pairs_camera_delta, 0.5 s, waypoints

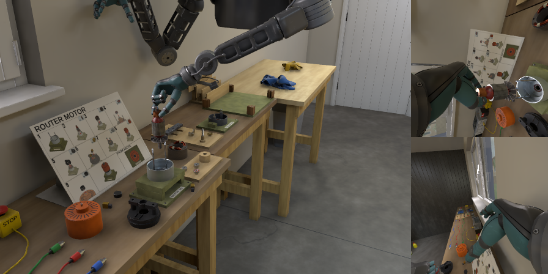R -314 -425 1346, 20 89 -40, -82 -7 -57, 96, tips 15 -12 123, 21 106 124, 4 106 125, -13 107 122. L -152 -80 1231, -45 88 -15, 73 26 -62, 10, tips 16 -29 124, 16 -64 125, 6 -44 63, -10 -43 56. Base. Camera 1548, -1 -92 -40

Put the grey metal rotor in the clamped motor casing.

R: position x=+0 y=+0 z=+0 | L: position x=-1 y=+84 z=+33 rotation rx=+0.1 ry=-0.2 rz=+0.4 grip=-10 thumb thumb_x=+1 thumb_y=-23 thumb_z=-8 index index_x=+3 index_y=+22 index_z=-9 middle middle_x=+0 middle_y=+0 middle_z=+0 ring ring_x=+0 ring_y=+0 ring_z=+0
